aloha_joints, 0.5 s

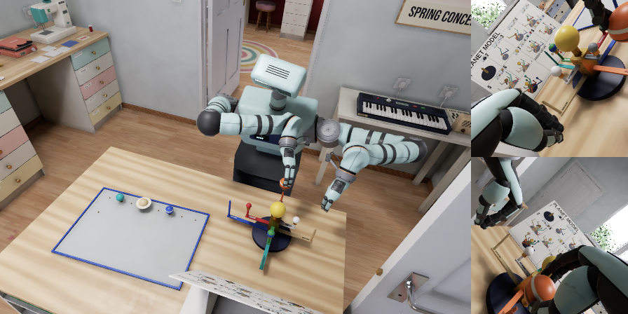R joints 127 25 -71 117 105 -132 154, 429 109 167, 34 4 -94, 93 15 35, 32, tips 13 16 104, 20 61 106, 5 62 105. L joints 70 98 -30 131 112 -83 66, 469 258 132, 0 0 -100, -95 30 0, 0, tips 13 -35 104, 20 -42 105, 5 -41 105. Torso joints 133. Base. Camera 1153 86 888, -72 -17 -67, -28 96 7
[1.221, 1.715, -0.522, 2.288, 1.960, -1.446, 1.150, 0.00, 0.013, -0.035, 0.104, 0.020, -0.042, 0.105, 0.005, -0.041, 0.105, 2.213, 0.440, -1.237, 2.043, 1.832, -2.297, 2.690, 0.40, 0.013, 0.016, 0.104, 0.020, 0.061, 0.106, 0.005, 0.062, 0.105, 0.133, 0.000, 0.000, 0.000]

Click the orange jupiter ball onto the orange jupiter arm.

[1.221, 1.717, -0.521, 2.289, 1.962, -1.443, 1.148, 0.00, 0.013, -0.038, 0.103, 0.019, -0.040, 0.104, 0.005, -0.039, 0.104, 2.198, 0.426, -1.242, 2.043, 1.813, -2.300, 2.700, 0.22, 0.014, 0.030, 0.102, 0.019, 0.055, 0.104, 0.005, 0.056, 0.103, 0.133, 0.000, 0.000, 0.000]
